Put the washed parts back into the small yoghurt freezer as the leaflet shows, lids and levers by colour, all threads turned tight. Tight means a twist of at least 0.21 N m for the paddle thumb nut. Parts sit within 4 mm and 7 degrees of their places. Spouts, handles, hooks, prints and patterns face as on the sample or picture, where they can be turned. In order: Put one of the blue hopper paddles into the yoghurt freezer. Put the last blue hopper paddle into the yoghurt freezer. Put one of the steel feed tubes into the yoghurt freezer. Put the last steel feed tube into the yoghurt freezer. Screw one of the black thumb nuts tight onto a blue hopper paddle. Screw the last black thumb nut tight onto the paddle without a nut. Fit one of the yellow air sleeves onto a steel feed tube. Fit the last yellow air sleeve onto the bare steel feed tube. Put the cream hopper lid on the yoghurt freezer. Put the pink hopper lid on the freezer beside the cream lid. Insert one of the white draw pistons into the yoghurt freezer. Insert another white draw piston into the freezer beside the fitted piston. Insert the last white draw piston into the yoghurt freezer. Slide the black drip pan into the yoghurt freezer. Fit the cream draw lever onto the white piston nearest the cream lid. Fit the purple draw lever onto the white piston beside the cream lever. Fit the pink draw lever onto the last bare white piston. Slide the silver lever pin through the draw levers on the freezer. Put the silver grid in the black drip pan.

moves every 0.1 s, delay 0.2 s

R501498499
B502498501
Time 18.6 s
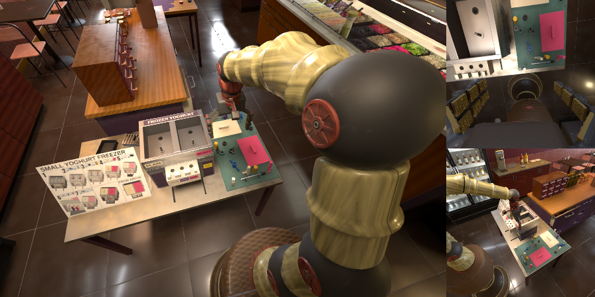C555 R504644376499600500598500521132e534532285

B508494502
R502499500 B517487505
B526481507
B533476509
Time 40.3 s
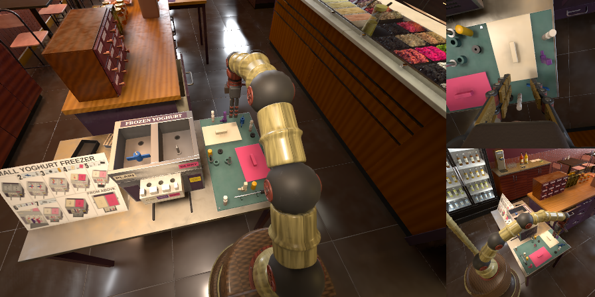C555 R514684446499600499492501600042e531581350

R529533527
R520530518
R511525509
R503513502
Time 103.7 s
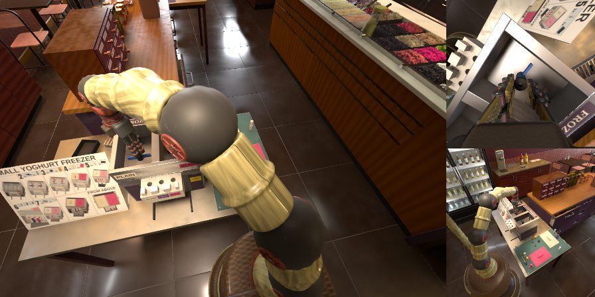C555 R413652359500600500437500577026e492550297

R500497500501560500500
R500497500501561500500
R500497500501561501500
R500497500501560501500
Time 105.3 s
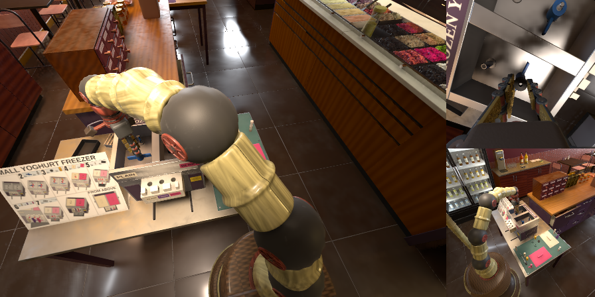C554 R413652359499600500548500412026e493550297

R501497500500560500500
R501497500500555500500
R501497500500535500500
R501497500500514500500
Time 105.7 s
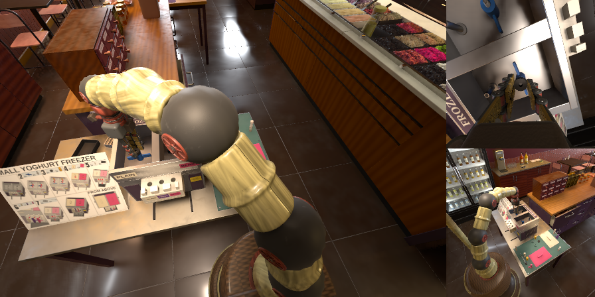C555 R413652359499600500469499405026e493550297

hold
hold
R501497500500500500510
hold
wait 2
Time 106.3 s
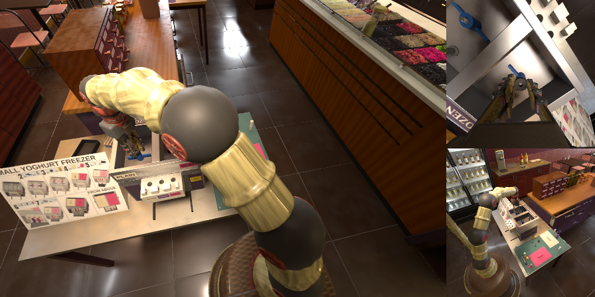C555 R413652359499600500457499410026e493550297

hold
hold
R502498499500495500500
R501498499500475500500
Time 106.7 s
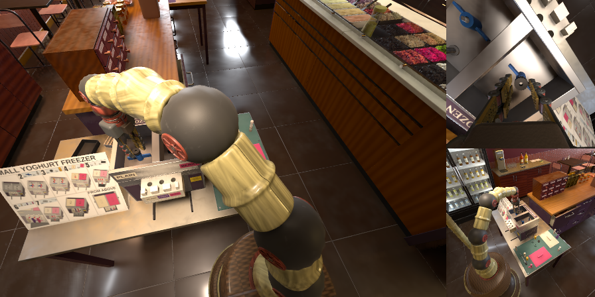C555 R413652359499600500458499409036e493550297

R501498499500453500500
R501498499500442500500
R502498499500440500500
R502498499500440501500
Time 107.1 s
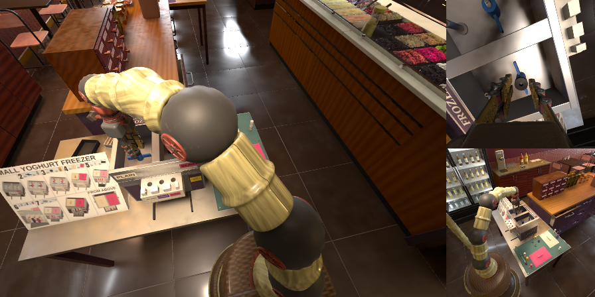C555 R413652359499600499509500400036e493550297

R501498499500440501500
R501498499500440501500
R501498499500440500500
R502498499500440500500
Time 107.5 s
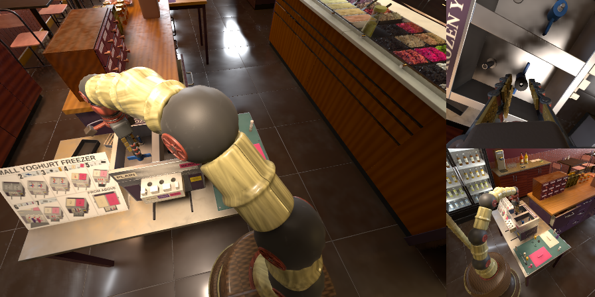C555 R412651359499600500580501440036e493550297

R501498499501440500500
R501498499500440501500
R501498499500441500500
R502498500500441500500
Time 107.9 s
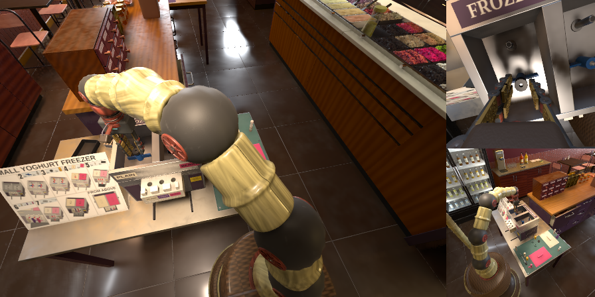C555 R412651359499600500598501518036e493550297

R502498499500440500500
R502498499500440500500
R501498499500440501500
R501498499500440501500
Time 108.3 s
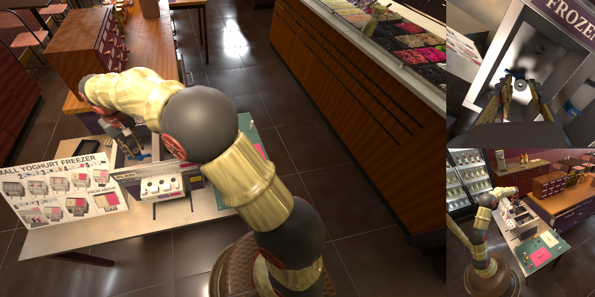C555 R413651359499600500553501585036e493550297

R501498499500440500500
R501498499501440500500
R501498499500440500500
R502498499500440500500
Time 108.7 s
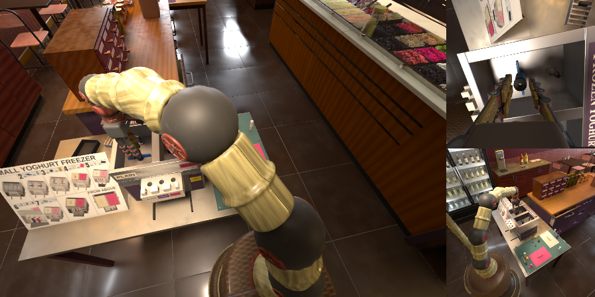C555 R412651359499600500473500596036e493550297

R502498500500440500500
R501498499500440501500
R501498499500441501500
R501498499500441501500
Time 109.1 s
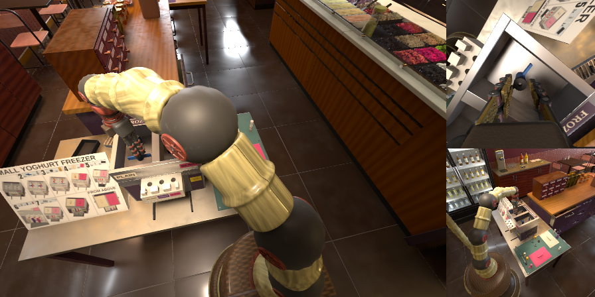C555 R413651359499600500410500544036e493550297

R501498499500440500500
R501498499500440500500
R501498499500445500500
R502498499500465501500
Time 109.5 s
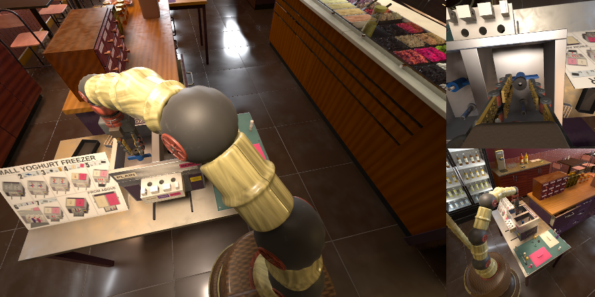C555 R412651359499600500407499464036e492550297

hold
hold
hold
R501498499500500500464
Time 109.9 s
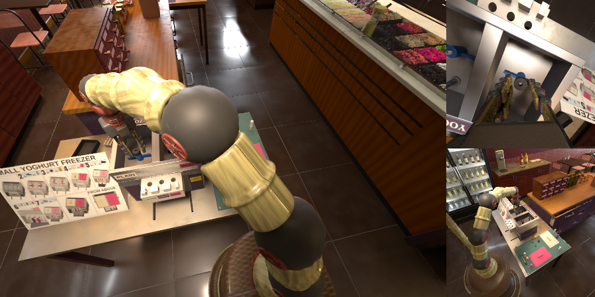C555 R413651359499600499422499437036e493550297

hold
hold
hold
hold
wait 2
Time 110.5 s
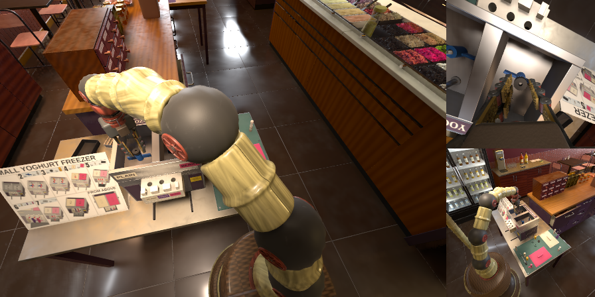C555 R413651359499600499422499437033e493550297

hold
hold
hold
hold
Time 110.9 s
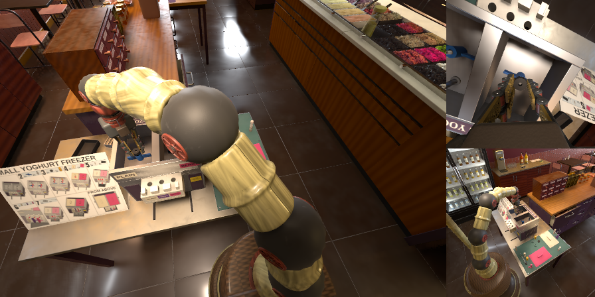C555 R413651359499600499422499437027e493550297

R502498500501515500500
R502498500501537500500
R502498500500554499500
R501498500500559499500
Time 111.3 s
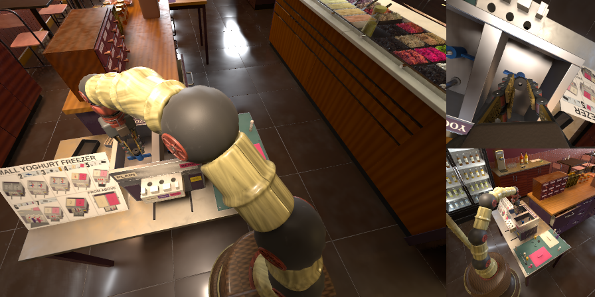C555 R413651359499600500415499448026e493550297

R501498499500560499500
R501498499500560499500
R501498499500560499500
R501498499500560499500
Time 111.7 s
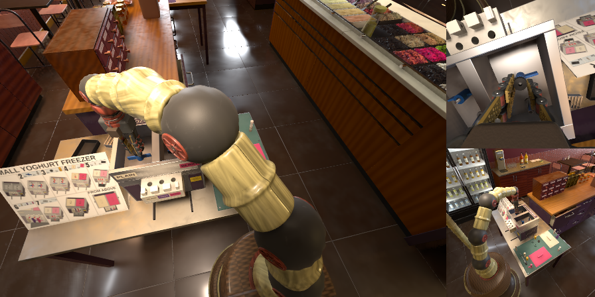C555 R413651359499600500404499526026e493550297

R501498499500560500500
R500498499500560500500
R500498499500560500500
R500498499500560500500
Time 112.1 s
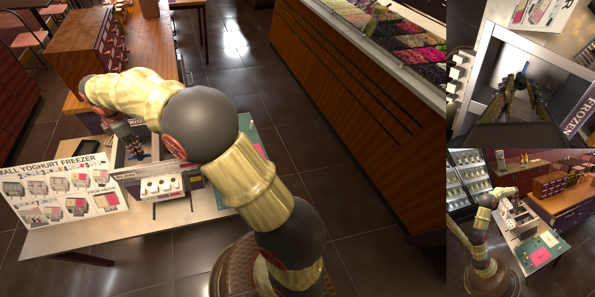C555 R413651359499600500464500593026e493550297

R500498499500560501500
R500498500500560501500
R500498500500560501500
R499498500500560500500
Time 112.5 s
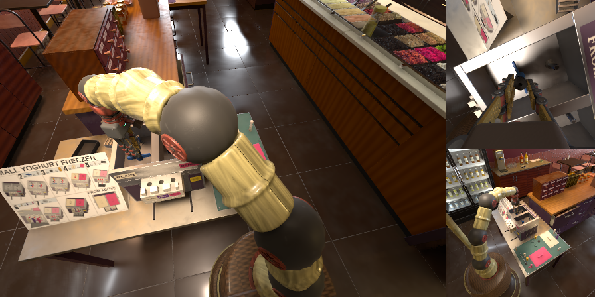C555 R413652359500600500535500594026e492550297

R499498500500561500500
R499498500500561501500
R500498500501560501500
R500498501501560500500
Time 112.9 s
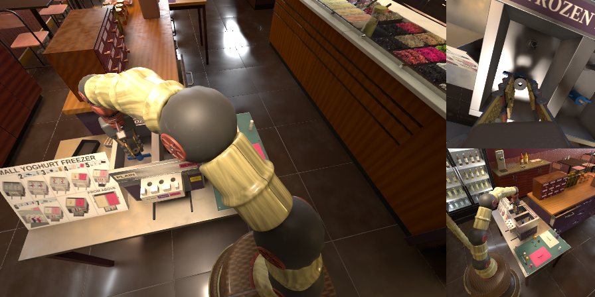C554 R413652359500600499596501527026e492551298

R500498501501560500500
R500498501501560500500
R500498501501560500500
R500498501501560500500
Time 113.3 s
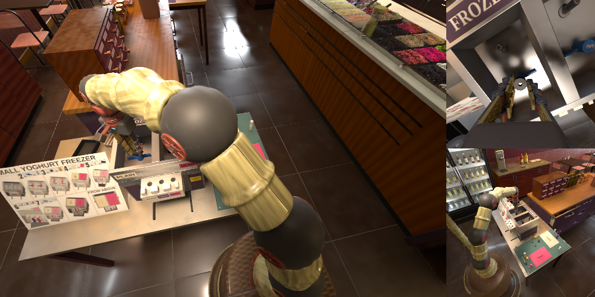C554 R413652359499600499590500456026e492550298

R500497501501560500500
R501497501501560500500
R501497501501560500500
R501497501500560500500
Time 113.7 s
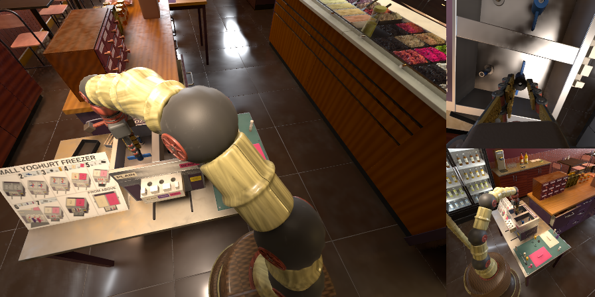C554 R412652359499600499528500404026e493550298

R501497501500546499500
R501497501500523499500
R501497500501506500500
hold
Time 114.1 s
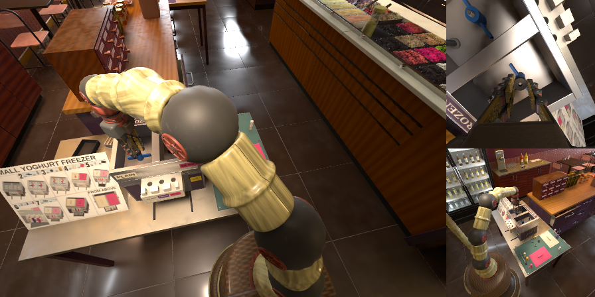C554 R413652359499600499459499409026e492550298

hold
R501497501501500500510
hold
hold
hold
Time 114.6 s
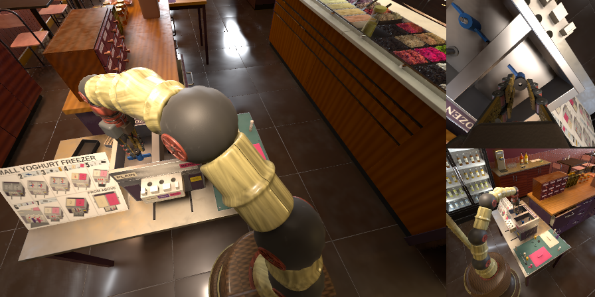C554 R413652359499600499457499410026e493550298

hold
R502498498
R502498498500494500500
R502498498500474500500
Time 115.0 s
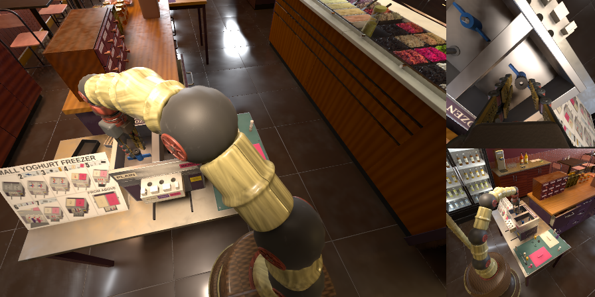C555 R412651359499600500457500410036e493550297

R501498499500454500500
R501499499500443501500
R501499499500440501500
R502498499500440500500
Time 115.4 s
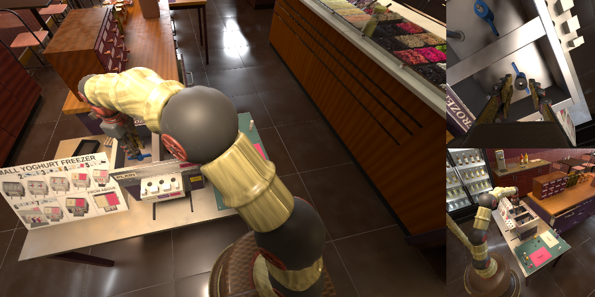C555 R413651359499600500498500400036e493550297

R502497499500440500500
R501498499500440500500
R501499500500440500500
R501499500500440500500
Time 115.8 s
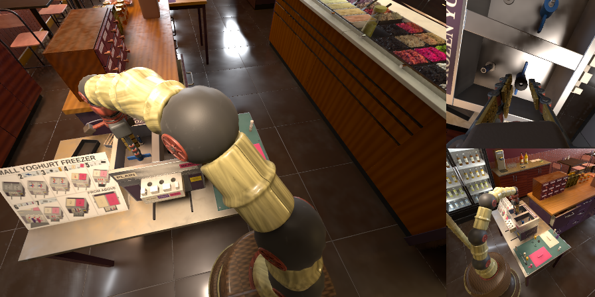C555 R413651359499600500572501431036e493550297

R501498499500440500500
R502498499500440501500
R502498499500440501500
R502498499500440500500
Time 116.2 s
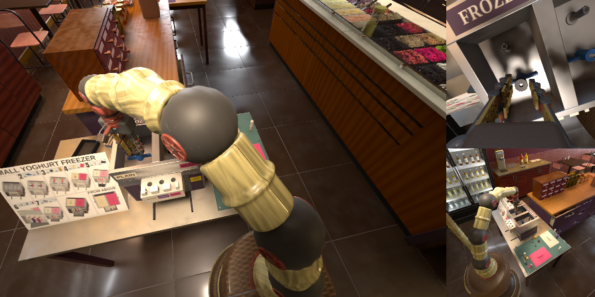C555 R413652359499600500598501518036e493550297

R501498499500440500500
R501498499500440500500
R501498499500440500500
R501498499500440500500
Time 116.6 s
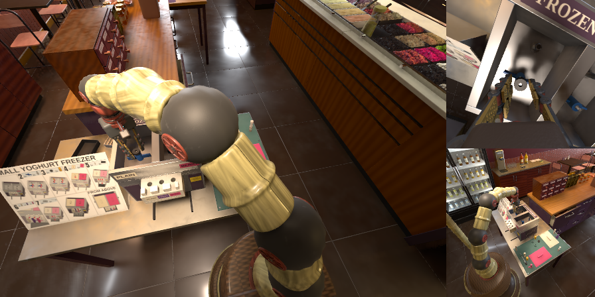C555 R413652359499600499562501579036e493550297

R501498499500440501500
R501498500500440501500
R502498500500440501500
R502499499500440500500
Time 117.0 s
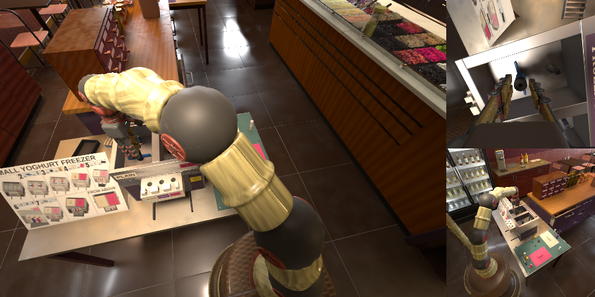C555 R413652359499600499483501599036e493550297

R501499499501440500500
R501498499501440500500
R501498499500440501500
R502498499500440501500
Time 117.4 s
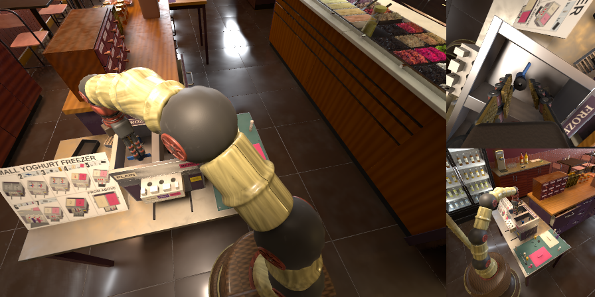C555 R413652359500600500416500554036e492550297

R502498499500440501500
R501498499500440500500
R501498499500446500500
R501498499500466500500
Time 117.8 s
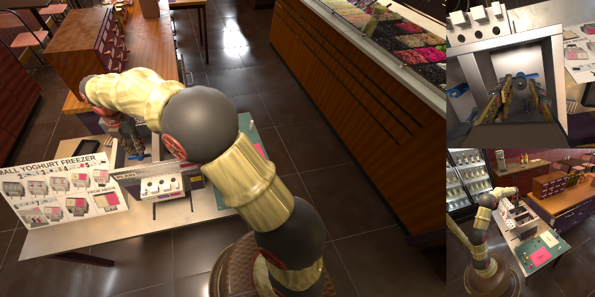C555 R413652359499600500404499474036e493550297

R501498499500486500500
hold
hold
R502498499500501500464
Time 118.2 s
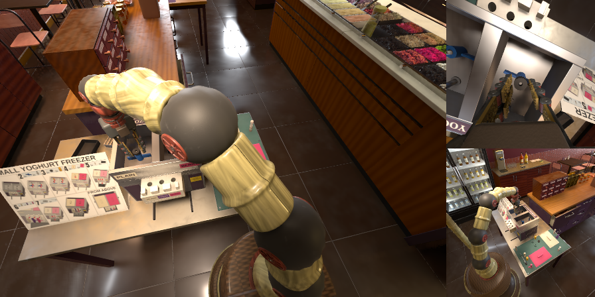C555 R412652359500600500422499437036e492550297

hold
hold
hold
hold
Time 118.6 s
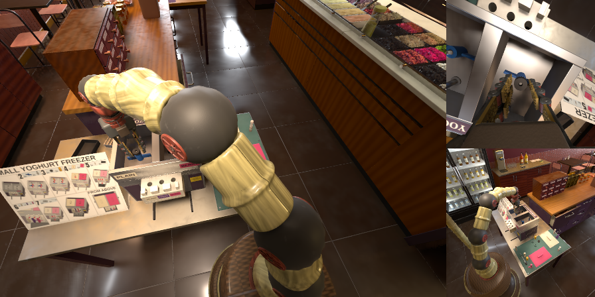C555 R413652359500600500422500438035e492550297

hold
hold
hold
hold
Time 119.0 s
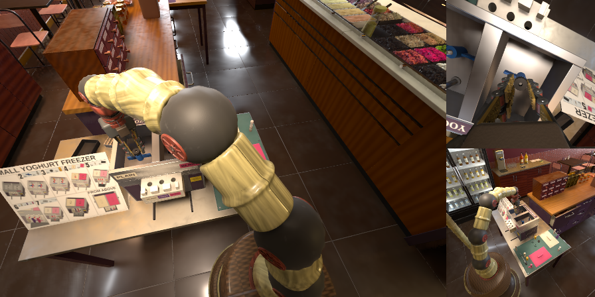C555 R413652359500600500422499438028e492550297

hold
hold
R501498499500514500500
R501498499500536500500
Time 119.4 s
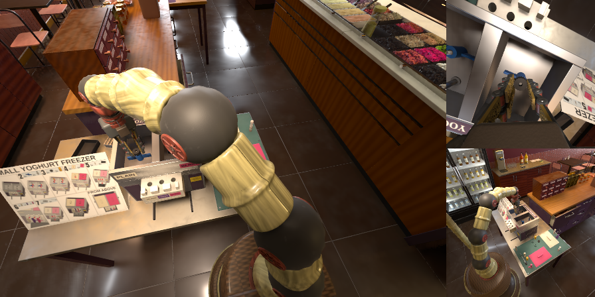C555 R413652359500600500422499438027e493550297

R501498499500553500500
R501498499501559500500
R501498499501559500500
R501498499500559500500
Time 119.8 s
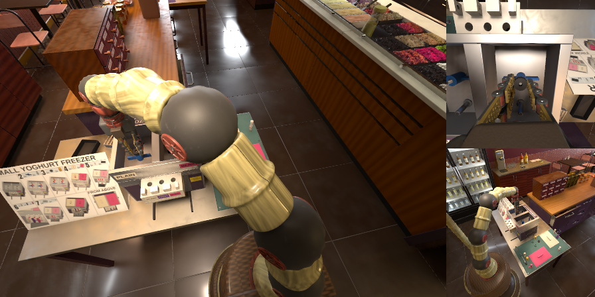C555 R413652359499600500400499495027e492550297

R501498499500560500500
R500498499500560500500
R500498499500559500500
R500498500500559500500
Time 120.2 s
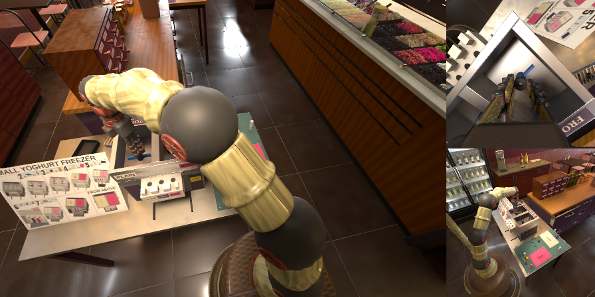C555 R413652359500600500428500570027e492550297

R500498500500560500500
R500498500500560500500
R500498500500560500500
R500498500500559500500
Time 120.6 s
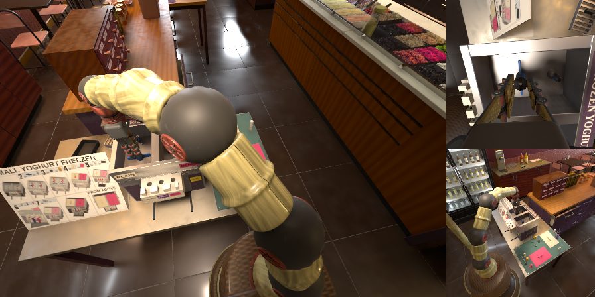C554 R413652359500600499503501600027e492551298

R500498500501553501500
R500498500501543501500
R500498500501532500500
R500498500500524500500
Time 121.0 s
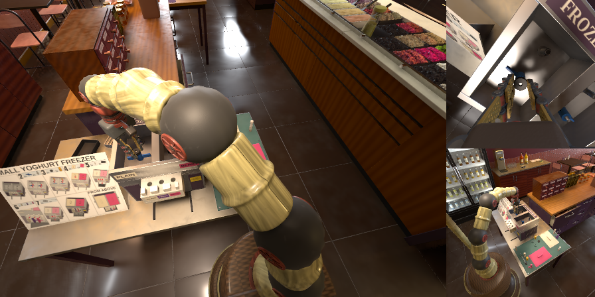C554 R413652359499600499568501573027e492551298

R500498501500516500500
hold
hold
R500497499501502501500
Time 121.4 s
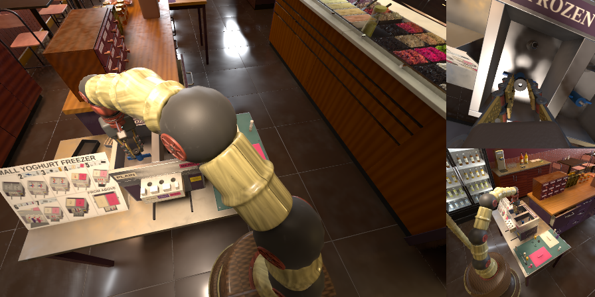C555 R413652359500600499583501555026e492551298

R500497499501508501500
R500497499501513500500
R500497499500511500500
hold
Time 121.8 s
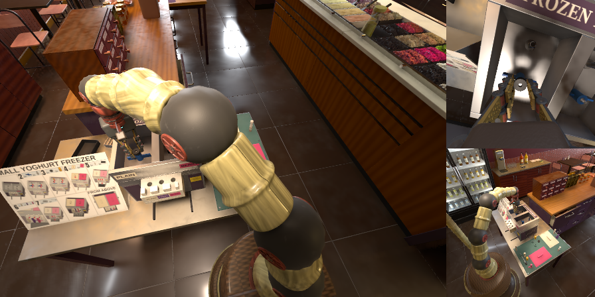C555 R413652359500600499588500548026e492551297

hold
R501498499500500500500
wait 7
R501498499500500500513
hold
hold
hold
